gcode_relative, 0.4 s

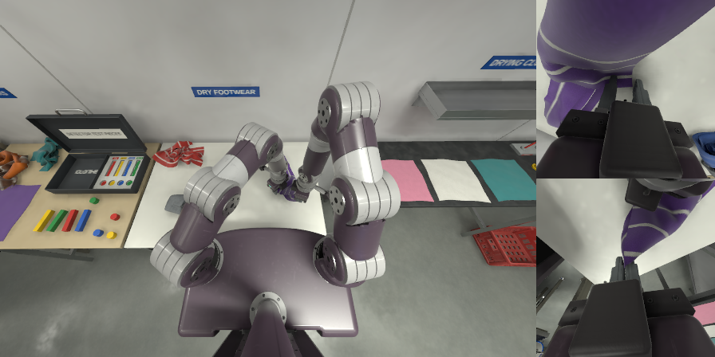R 323 -139 968, 0 0 -100, 94 -35 0, 6. L 413 -49 873, 3 -4 -100, -68 73 -5, 31. Base. Head 0 60. Camera 8 0 1688, 50 0 -87, 0 -100 0

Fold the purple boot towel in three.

T1 G91 G1 X0.2 Y-0.1 Z-0.2 A0.0 B0.0 C0.0 S7.0
T2 G91 G1 X4.2 Y-4.4 Z0.7 A-0.5 B-0.5 C0.0 S12.7
